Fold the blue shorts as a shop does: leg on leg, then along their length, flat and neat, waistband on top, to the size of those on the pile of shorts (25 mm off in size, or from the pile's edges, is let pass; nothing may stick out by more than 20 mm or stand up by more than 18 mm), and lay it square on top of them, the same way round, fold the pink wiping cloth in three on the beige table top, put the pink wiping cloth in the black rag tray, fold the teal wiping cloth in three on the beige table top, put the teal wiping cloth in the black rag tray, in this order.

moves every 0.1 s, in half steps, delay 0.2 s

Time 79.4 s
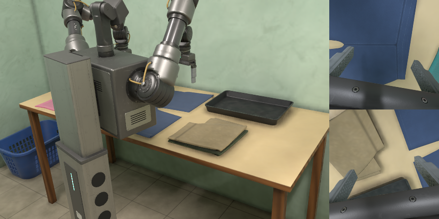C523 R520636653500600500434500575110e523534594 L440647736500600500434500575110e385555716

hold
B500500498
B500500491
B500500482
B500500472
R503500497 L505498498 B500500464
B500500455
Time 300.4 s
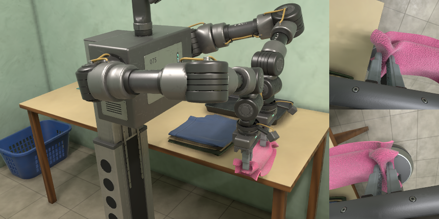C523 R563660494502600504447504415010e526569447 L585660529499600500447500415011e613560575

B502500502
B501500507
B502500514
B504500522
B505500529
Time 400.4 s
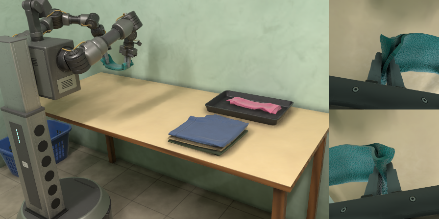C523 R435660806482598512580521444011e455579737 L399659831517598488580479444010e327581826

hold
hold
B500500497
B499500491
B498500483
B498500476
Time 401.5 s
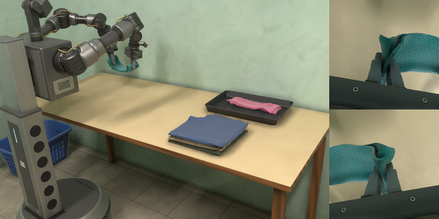C523 R447660791484598514573521435011e458579719 L414660820515598486573479435010e343581824

R503500499500502500500 L501500498500502500500 B494500440
B493500435
B493501431
R499498497500502500500 B492501426
R499498497 B492501423
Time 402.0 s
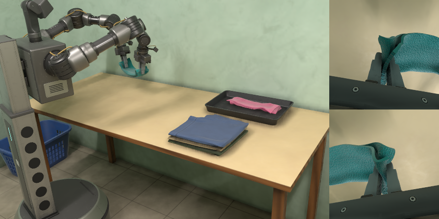C523 R464660760488598517557521421011e458579688 L438660796512598483557479420010e369581815

B491501420
L501498498501502498500 B492501418
B491501415
R498498499500502500500 B491501414
L498498499500502500500 B491501413
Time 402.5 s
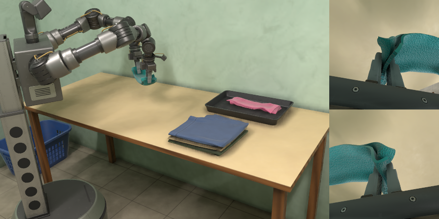C523 R474660715493598520531521407010e448579647 L460660756506598480531479407010e400581795

R498498499 B491501412
B491501411
B491501413
B491501414
B491501417
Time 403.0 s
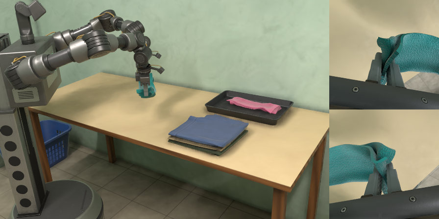C523 R469660659500598521497521402010e424579608 L470659703499598479496479402010e425581764

B491501417
B492501421
L499500502 B492501424
B493501428
B493501431
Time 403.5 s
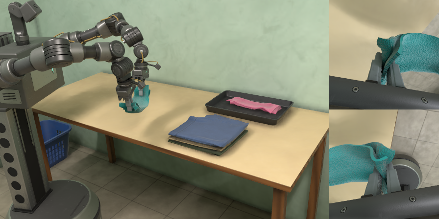C523 R452660621506598520471521407010e392579582 L465659664494598480471479407010e438581731

B494501436
B494501441
B494501447
R501500503 L501500503 B495501452
B496501458
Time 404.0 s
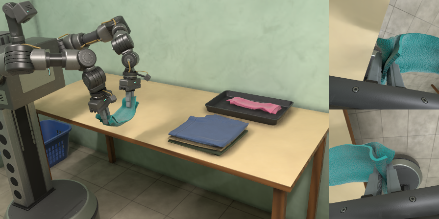C523 R430660593510598518451521416010e362579568 L452660631489598482450479416010e441581702

B497501464
R502500501 L501500503 B497501471
B498501478
R501498503 B498501484
R503498503500500500500 L501498503 B499501491
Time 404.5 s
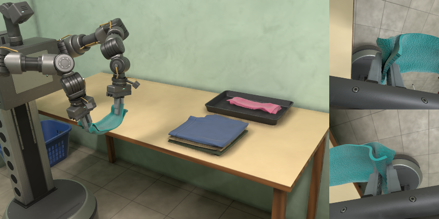C523 R416660580513598517441521422010e346579564 L442660616487598484440479422010e441581688

B501500497
B505501500
L502502501 B510500500
B515500498
B520500496
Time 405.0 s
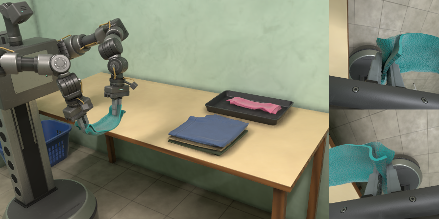C523 R417659578513598517440521423010e346579563 L444659613487598484440479423010e442581686

B525500496
B531500496
B536500496
B540500495
R501502498 B544500495
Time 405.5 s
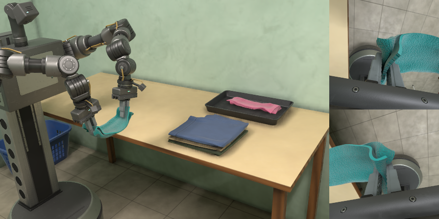C523 R428659570513598517440521423010e357579554 L454659605487598484440479423010e453581677

B549500495
B553499495
B557499495
B560499497
R500500500 B564499499
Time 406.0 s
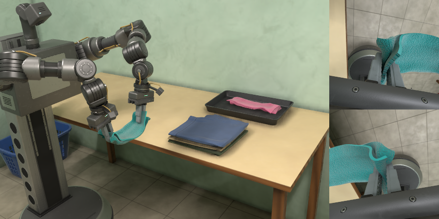C523 R447660553513598517440521423010e377579538 L474659588487598484439479424010e474581660

B566499498
B569499499
B571499500
B572499500
B573500500
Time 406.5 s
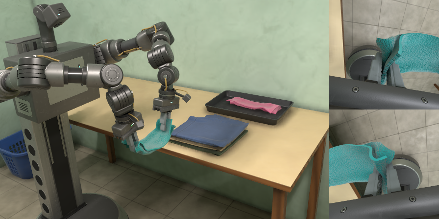C523 R474660531513598517439521423010e404579516 L502659565487598484439479424010e501581637

B575500501
B576500501
B577500499
B575500499
B575500499
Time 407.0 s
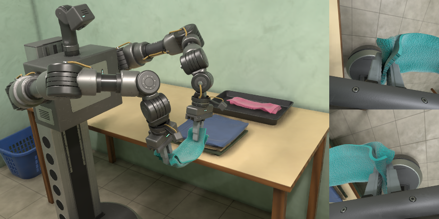C523 R505660506513598517439521423010e434579491 L532660541487598484439479424010e532581613

B573500500
B573500500
B570500499
B568500499
B566500499
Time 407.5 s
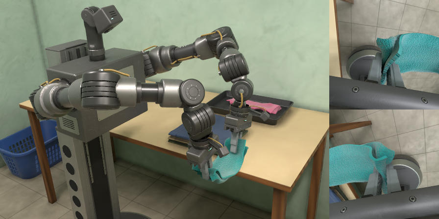C523 R535660482513598517439521424010e464579467 L562660516487598484438479424010e562581588

B563500499
B560500499
B557500500
B553500500
B549500500
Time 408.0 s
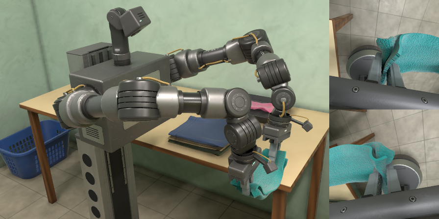C523 R560660461513598517439521424010e489579446 L588660495487598484438479424010e587581568

B544500499
B540500500
B536500500
B530500500
B525500499
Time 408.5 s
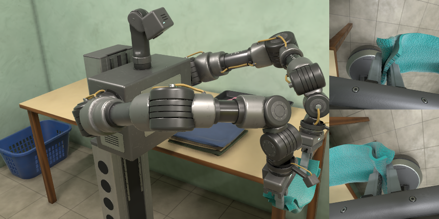C523 R578660446513598517439521424010e507579432 L605660481487598484438479424010e605581553

B520500500
B515500500
B509500500
B504500500
B501500504
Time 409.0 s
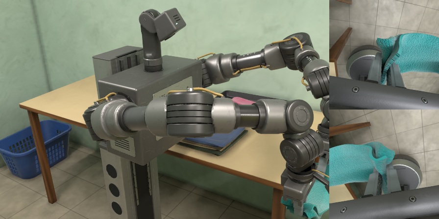C523 R585660440513598517439521424010e514579426 L613660474487598484438479424010e613581547

B501500509
B502500517
B504500524
R504500502 L504500502 B505500531
B506500537
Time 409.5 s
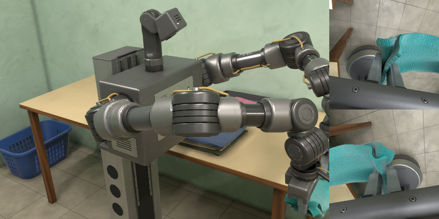C523 R590660444512598517442521421010e520579426 L616659479488598484441479422010e614581551

B506500543
L498500504500498500500 B507500549
R501500503 L501500503 B508500554
R501500503500498500500 L501500503 B509500560
B510500565
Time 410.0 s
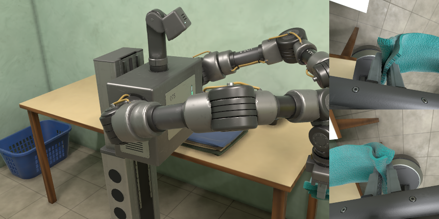C523 R610659461510598519454521414010e543579433 L629659501490598482454479413010e615581571

B511500570
B512500574
L501500503499498502500 B512500577
R499500502 B512501582
L499500502500498500500 B512501584
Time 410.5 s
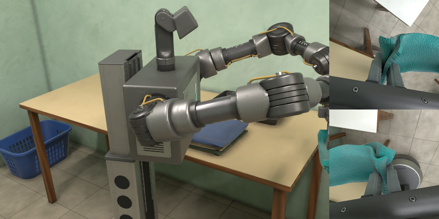C523 R634660494504598521478521405010e577579450 L643659537495598480478479405010e611581602

B513501586
R499498502501498498500 B513501587
L500498500500498500500 B513501588
B514501589
B514501589
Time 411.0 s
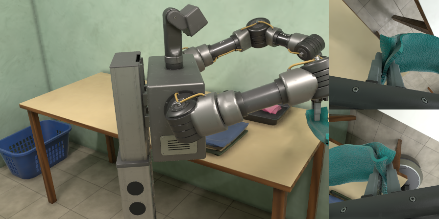C523 R650660541498598521509522403010e610579480 L646660584502598479509479403010e596581636

R500500500498498499500 L499500502 B513501587
B513501587
B513501584
B513501582
B512501579
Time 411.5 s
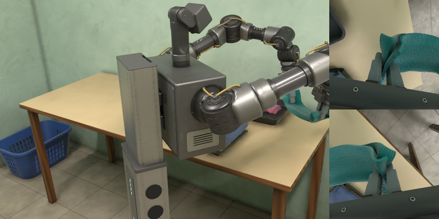C523 R652660591492598519540521411010e632579521 L634659631508598481539479410010e570581665

B512501576
R498498499 B511501572
B510501567
B509501561
L500498496 B509501557
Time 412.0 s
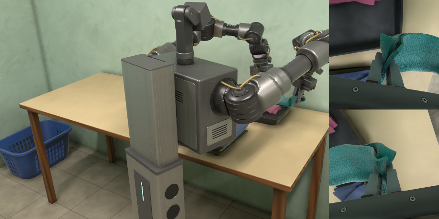C523 R640660632487598516562521424010e640579560 L612660666513598484562479424010e542581681

B508501551
R501500498 B507500545
B506500538
L501498498 B505500532
B504500526
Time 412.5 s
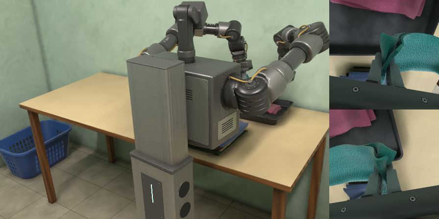C523 R627660657484598513575521437010e639579586 L593660685516598486574479436010e521581688

L503500499 B503500519
R501500498 B502500512
R503500497 L503500499500500500500
hold
hold
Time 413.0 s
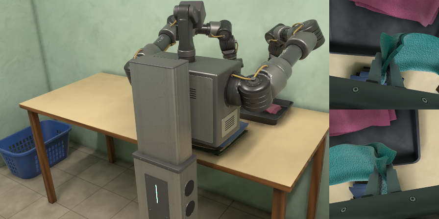C523 R622660665483598512578521441010e638579595 L586660691517598487578479441010e514581689

hold
R497498501500500500500 L498500499
hold
hold
R501500498
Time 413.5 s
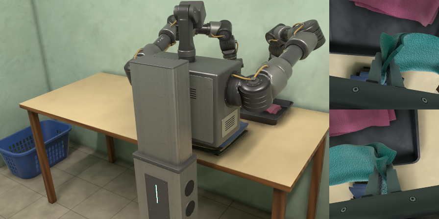C523 R622660665483598512578521441010e638579594 L587660691517598487578479441010e515581689

hold
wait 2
R497508503500498500508 L497508503500498500508
R493518508500498500504 L493518506500498500504
R489530511 L489530511
R486536514500500500490 L486536514500498500490
